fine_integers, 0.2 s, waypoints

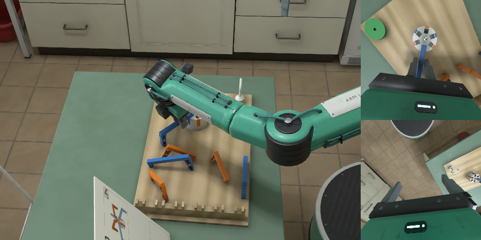R 497 19 1118, 0 0 -100, 0 100 0, 110. L 678 403 905, -11 -25 -96, -91 41 0, 19. Camera 193 1358 2032, 31 -62 -72, -90 -42 -3
49733,1947,111792,0,-31398,29,11000,67775,40296,90546,15772,-24318,2240,1880

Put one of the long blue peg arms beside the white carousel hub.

49758,1956,111784,4,-31401,26,11000,67788,40292,90531,15784,-24333,2221,2487
